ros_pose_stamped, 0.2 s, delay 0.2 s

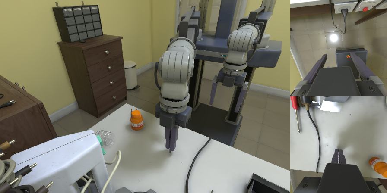R 778 100 782, 0 0 -100, 5 -100 0, 2. L 489 171 782, 0 0 -100, 0 -100 0, 80. Camera 1075 246 1147, -67 -52 -52, -60 80 -4
right_pose: {position: {x: 0.7782, y: 0.0996, z: 0.7817}, orientation: {x: 1.000, y: 0.023, z: -0.001, w: 0.002}}
right_gripper: {position: 0.0022}
left_pose: {position: {x: 0.4888, y: 0.1707, z: 0.7818}, orientation: {x: 1.000, y: 0.000, z: -0.001, w: 0.000}}
left_gripper: {position: 0.0800}

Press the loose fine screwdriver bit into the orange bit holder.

right_pose: {position: {x: 0.7787, y: 0.1001, z: 0.7903}, orientation: {x: 1.000, y: 0.022, z: -0.001, w: 0.001}}
right_gripper: {position: 0.0003}
left_pose: {position: {x: 0.4893, y: 0.1711, z: 0.7904}, orientation: {x: 1.000, y: 0.000, z: 0.000, w: 0.000}}
